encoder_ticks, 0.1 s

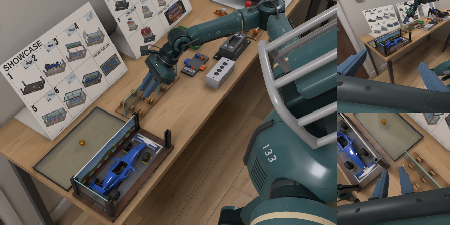R joints 80 74 -88 107 -90 47 -10, 507 -296 144, 46 38 -80, 65 -76 1, 22. L joints -34 41 67 121 -47 89 -72, 266 365 282, 47 -84 -25, -87 -40 -30, 110. Torso joints 387. Base. Camera 207 585 1109, 16 -63 -76, -97 -23 -1
2958,2894,1050,3270,1029,2587,1938,22,1662,2514,2808,3427,1516,3062,1230,110,387,0,0,2048

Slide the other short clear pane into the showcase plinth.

2933,2943,1081,3171,1229,2648,1613,22,1661,2515,2807,3427,1516,3062,1230,110,387,0,0,2048
